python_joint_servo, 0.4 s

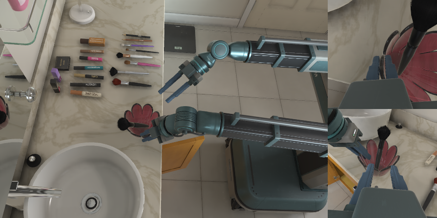R joints -1 81 81 49 -45 -59, 780 -34 150, 70 54 -46, 61 -79 1, 32. L joints -5 153 128 3 -61 32, 844 89 53, 48 -9 -87, 39 -87 30, 10. Torso joints 573. Camera 858 443 971, -8 -46 -89, -100 -2 10
right.servo_j([-0.014, 0.081, 0.081, 0.852, -0.781, -1.027])
right.gripper.move(0.032)
left.servo_j([-0.089, 0.153, 0.128, 0.051, -1.061, 0.560])
left.gripper.move(0.010)
torso.move(0.573)

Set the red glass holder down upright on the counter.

right.servo_j([-0.014, 0.081, 0.081, 0.852, -0.782, -1.027])
left.servo_j([-0.091, 0.153, 0.128, 0.042, -1.061, 0.562])
left.gripper.move(0.029)
